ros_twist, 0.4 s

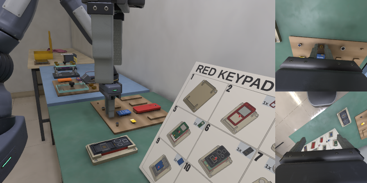R 443 -43 287, 0 0 -100, 0 100 0, 110. L 382 350 30, 0 0 -100, -47 88 0, 22. Base. Camera 481 -317 336, 1 95 -31, 100 0 3

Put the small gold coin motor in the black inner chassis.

right_twist: {linear: {x: 0.000, y: 0.000, z: 0.000}, angular: {x: 0.00, y: 0.00, z: 0.00}}
right_gripper: {position: 0.110}
left_twist: {linear: {x: -0.001, y: 0.001, z: 0.000}, angular: {x: 0.00, y: 0.00, z: 0.00}}
left_gripper: {position: 0.008}
cmd_vel: {linear: {x: 0.000, y: 0.000}, angular: {z: 0.000}}
